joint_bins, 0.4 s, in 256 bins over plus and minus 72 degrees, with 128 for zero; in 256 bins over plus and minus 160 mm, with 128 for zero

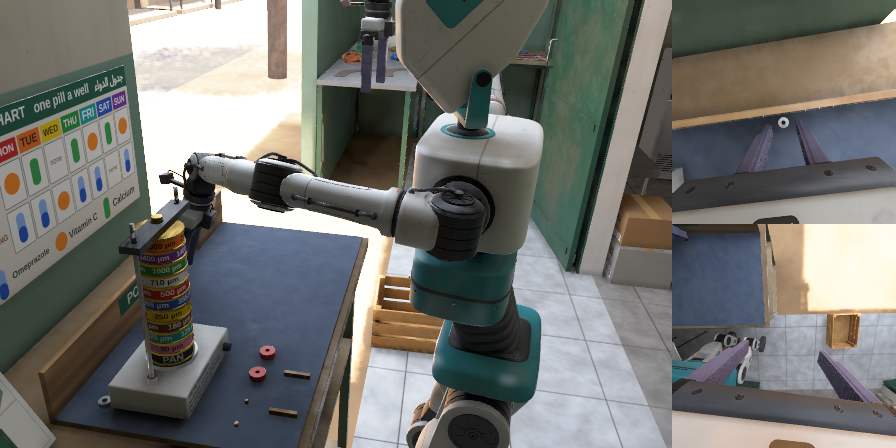R joints 166 52 -138 80 126 -115 17, 373 -415 1279, 0 0 -100, 0 -100 0, 128. L joints 94 0 -114 41 99 -67 50, 675 72 916, 27 5 -96, 16 -99 0, 44. Torso joints 385. Base. Camera -41 1078 1596, 29 -86 -43, -94 -33 3

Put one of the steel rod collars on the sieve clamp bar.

128 128 128 128 128 128 128 255 124 126 128 121 127 129 125 87 128 128 128 128
